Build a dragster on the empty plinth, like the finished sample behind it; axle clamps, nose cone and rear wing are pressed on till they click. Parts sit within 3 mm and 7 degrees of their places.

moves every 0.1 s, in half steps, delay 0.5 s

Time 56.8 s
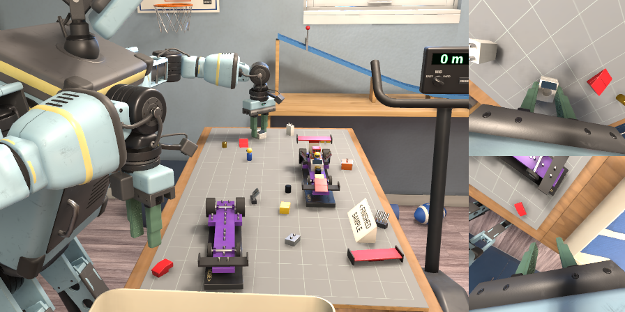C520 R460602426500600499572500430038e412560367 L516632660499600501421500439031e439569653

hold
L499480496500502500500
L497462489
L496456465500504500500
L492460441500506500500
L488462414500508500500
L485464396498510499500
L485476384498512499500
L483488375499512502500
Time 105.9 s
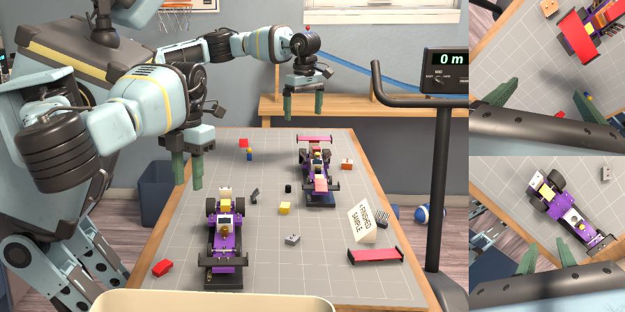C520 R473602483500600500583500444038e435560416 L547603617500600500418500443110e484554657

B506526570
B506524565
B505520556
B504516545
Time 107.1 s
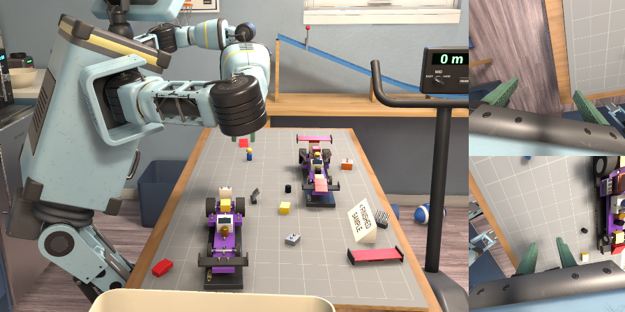C520 R501602555500600499599500488038e499560479 L505603707500600500453500412110e429554714

hold
R523502508500500500510
R548502520500502500500
R579504532500504500500
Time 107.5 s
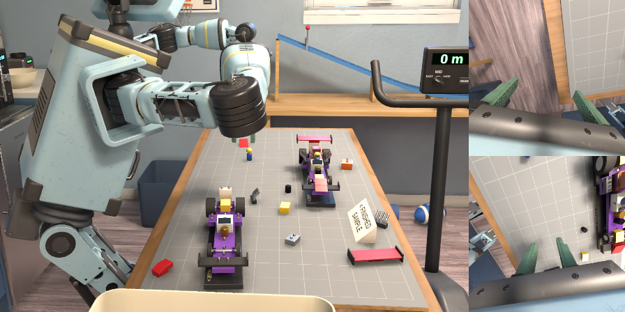C520 R501602554500600499599500488038e499560478 L506603707500600500453500412110e429554714

R602506541500504500500
R614508544500504500500e536498555
R617506545e536496562
R618504546500504497500e536496568
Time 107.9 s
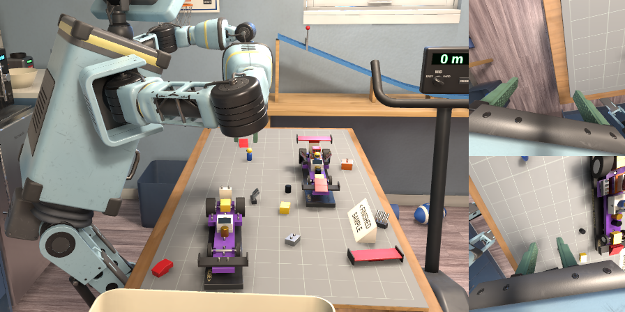C520 R504602555500600499599500488046e499560479 L505603706500600500453500412110e429554714

R618508546500506497500e533498572
R618506546
R618506546500504497500
R612506544
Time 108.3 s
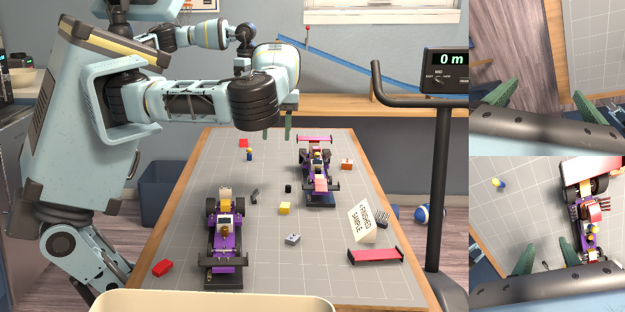C520 R529603565499600500599501485048e508560492 L506603706500600500453500412110e429554714

R602504541500504497500
R585508533
R564514526500502500500
R543536516e502508552
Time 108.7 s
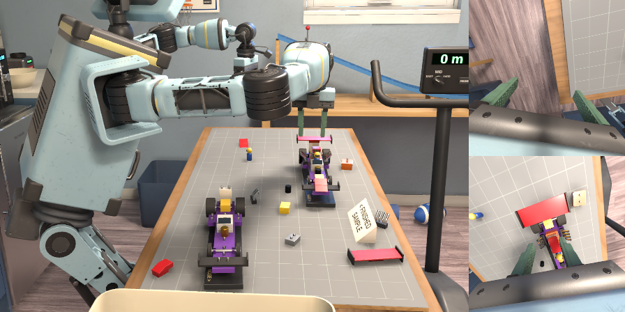C520 R551605573499600500598501482048e514560505 L505603706500600500453500412110e429554714

R527562510500502497500
R513570505
R506562501
R503538500
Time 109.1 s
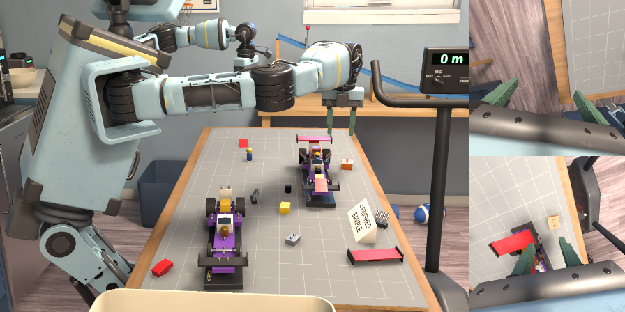C520 R571606581499600500598501479048e518561525 L506603707500600500453500412110e429554714

R500516500
hold
hold
hold
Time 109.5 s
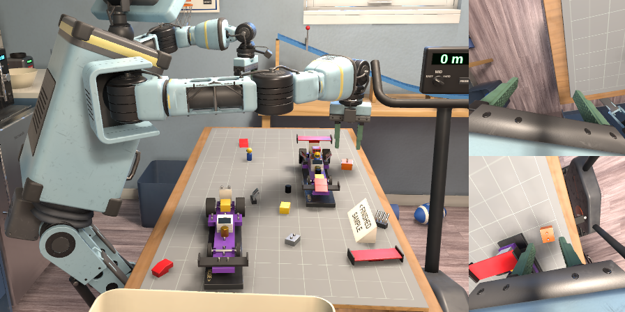C520 R576618583500600500598501478048e519566533 L506603706500600500453500412110e429555714

E490500
E468500
E436500
E402500
E374500
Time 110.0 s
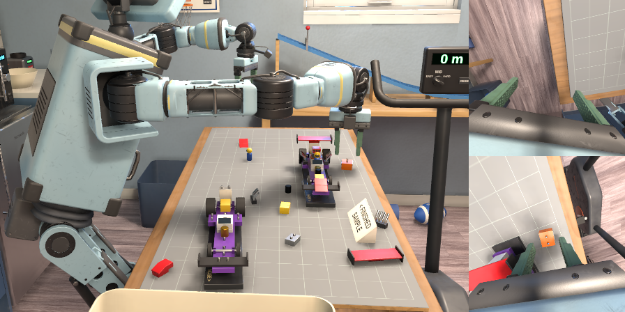C520 R576622583500600500598500478048e519568533 L505603706500600500453500412110e429555714

E356500
E349500
E355500
E371499
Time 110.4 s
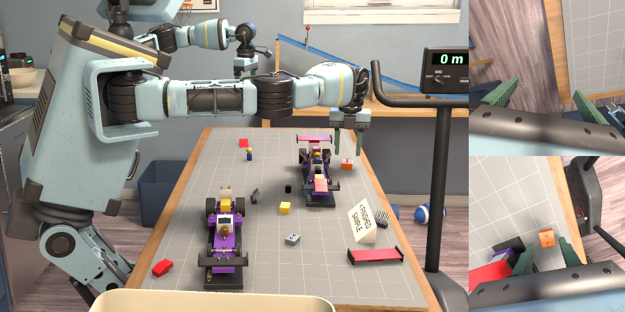C520 R576622583500600500598500478048e519568533 L505603707500600500453500412110e429555714

E398499
E433500
hold
hold
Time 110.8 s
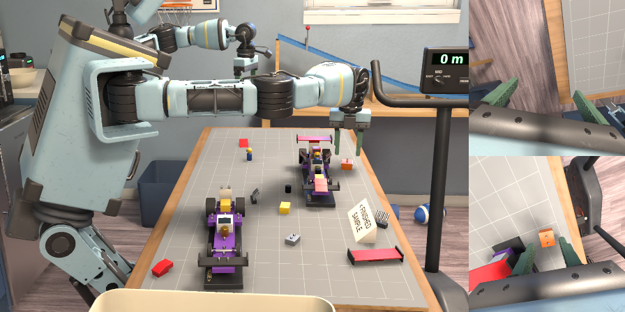C520 R576622583500600500598500478048e519568533 L506603706500600500453500412110e429555714

hold
hold
hold
hold
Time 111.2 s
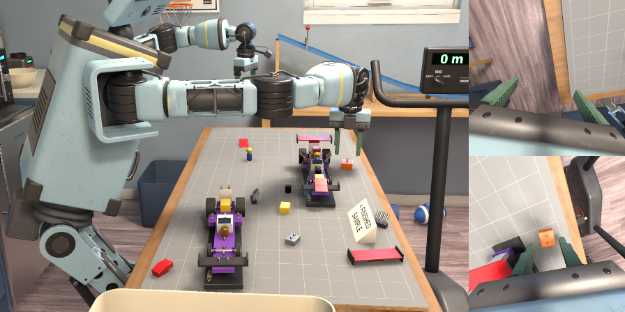C520 R576622583500600500598500478048e519568533 L506603706500600500453500412110e429555714

hold
R500508500500502500500
R502516499500504500500
R502524499
R500524500
R500522500
R500516500
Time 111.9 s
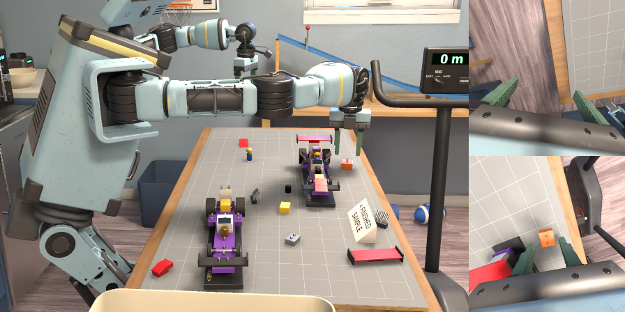C520 R576622583500600500598500478048e519568533 L506603706500600500453500412110e429555714

R500510500
R500504500
hold
R500500500500500500460
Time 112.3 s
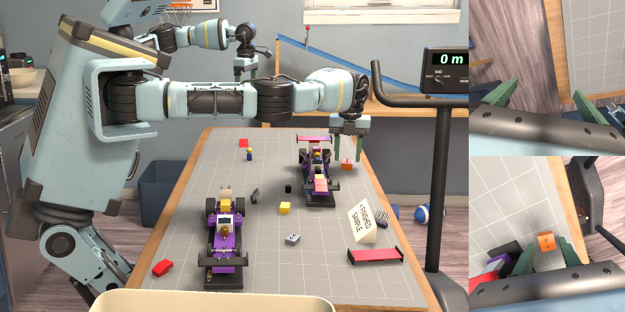C520 R577627583500600500597500476048e519570533 L506603706500600500453500412110e429555714

R500500500500500500460
R500500500500500500460
R500500500500500500470
hold
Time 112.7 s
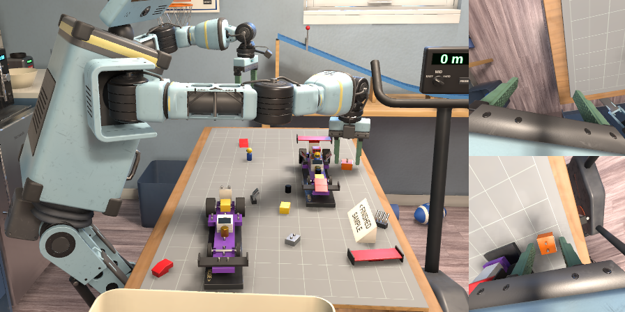C520 R577628583500600500597500476048e519572533 L506603706500600500453500412110e429555714

hold
R499474498
R497446495
R485414483e501454471
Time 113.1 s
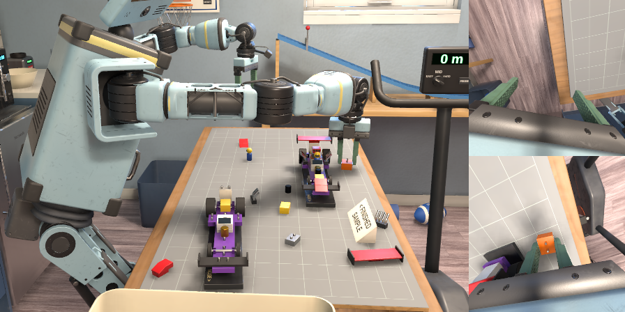C520 R577629583500600500597500476029e519572533 L506603706500600500453500412110e429555714

R474400472501498502500e496448453
R467404463e493454444
R464432458501496502500
R455460448500496500500
R443484434500496500500
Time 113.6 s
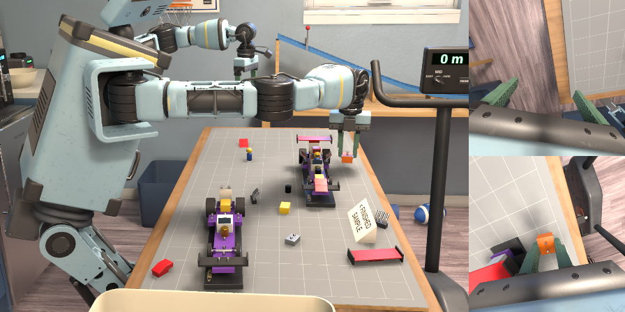C520 R575618582500600500597500476029e519567530 L506603707500600500453500412110e429555714

R428500418500494500500
R419506406501494502500e456508383
R413508399499492502500e444504383
R414506401499492502500
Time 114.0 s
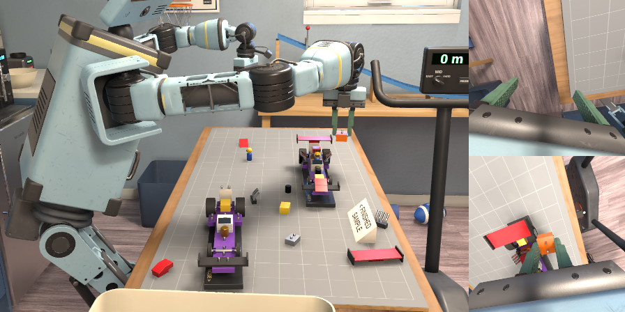C520 R569603574500600501598500479029e517560520 L505603707500600500453500412110e429555714

R413510399501492502500
R414510401501494502500
R413510399498494501500
R413510399498492501500
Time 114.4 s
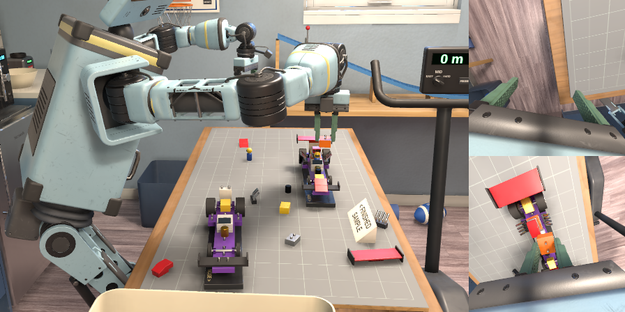C520 R550603553501600500599500484029e507561491 L506603706500600500453500412110e429554714

R414510401501492502500
R413510399501492502500
R413508399499492502500e372524439
R413508399498494501500e366526455
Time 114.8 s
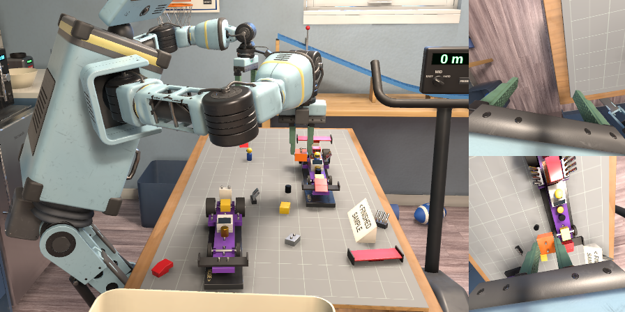C520 R534605535501600501599499488029e495564474 L506603706500600500453500412110e429554714

R413510399498494501500
R416510402500492500500e350498480
R428514416499494502500e367482492
R446516436498496501500e397482503
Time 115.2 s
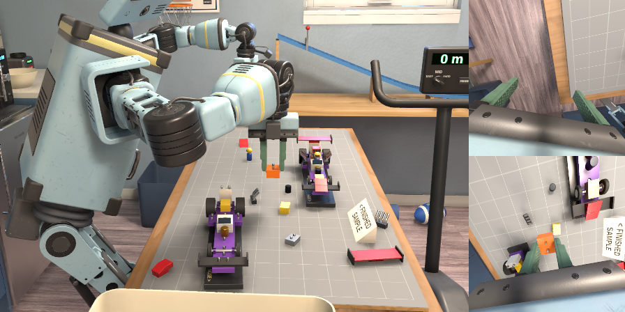C520 R515608513501600500600499494029e471567456 L506603706500600500453500412110e429554714

R467526461e438498506
R485530481
R496522493
hold
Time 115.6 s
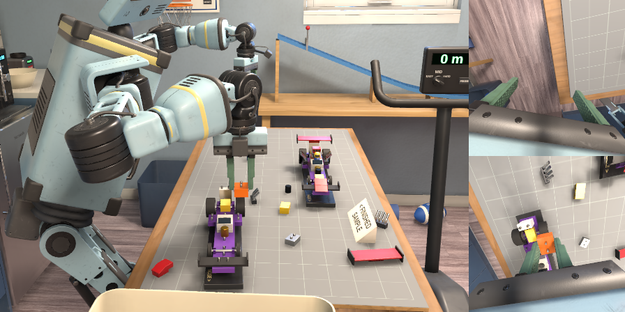C520 R497610492501600501600499499029e439571449 L505603706500600500453500412110e429554714

hold
hold
R499502504500498500500
R498504507
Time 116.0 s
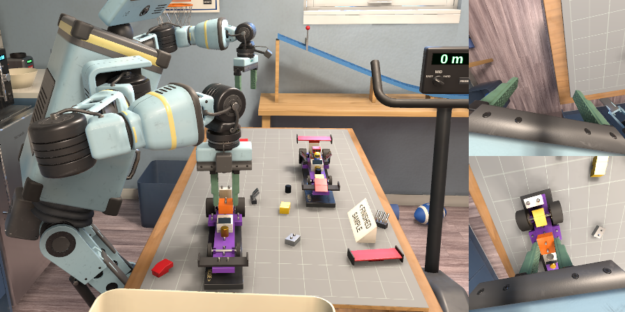C520 R490616485500600500600500500029e424569449 L505603706500600500453500412110e429554714

R498506507
R499508502
R500510500
R500510500
R500510500
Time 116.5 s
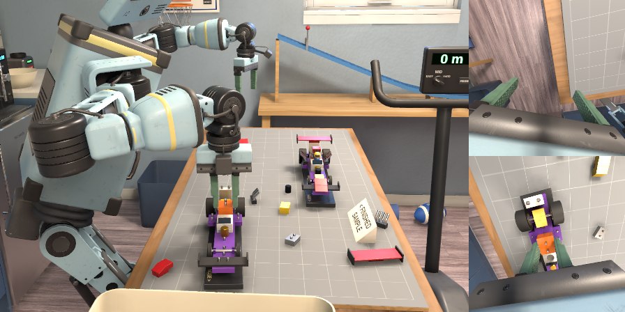C520 R490616486501600500600500501029e423569449 L506603706500600500453500412110e429554714

R500510500
R500508500
R500504500
R500502500
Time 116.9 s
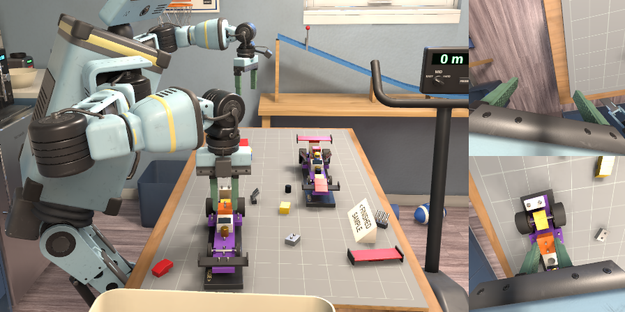C520 R490618486500600500600500501029e423569449 L506603706500600500453500412110e429554714

hold
hold
R500502500500500500511
hold
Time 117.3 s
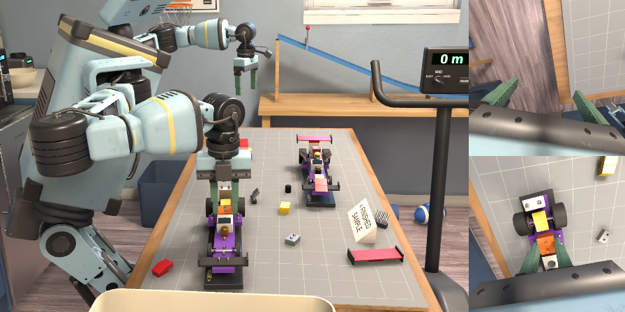C520 R490620486500600500600500501029e423569449 L505603706500600500453500412110e429554714

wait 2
R500490500
R502472499500502500500
R511466501500512500495e516502498
R521476503500526500500e531500498
R536488505500544500500e545496496
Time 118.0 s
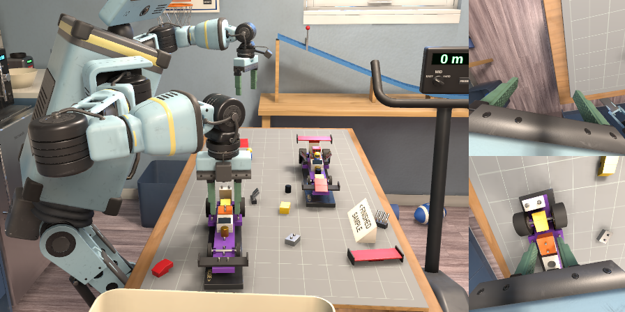C520 R490620486500600500600500501040e423569449 L506603706500600500453500412110e429554714

R549496506500562500500e557494497
R557500505500572500500e562494498
R557504505500574500500e563494502
R559504505500576500500e563496504
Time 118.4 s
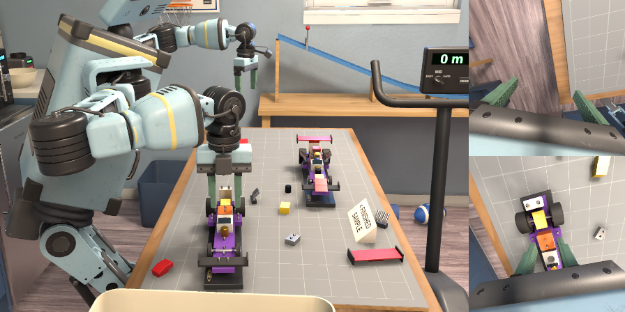C520 R491615486501600500600499497036e424569449 L505603706500600500453500412110e429554714

R559504505500576500500e559498505
R560504507500576500500e558498507
R560506507500576500500e556498510
R560504507499576498500e550500509
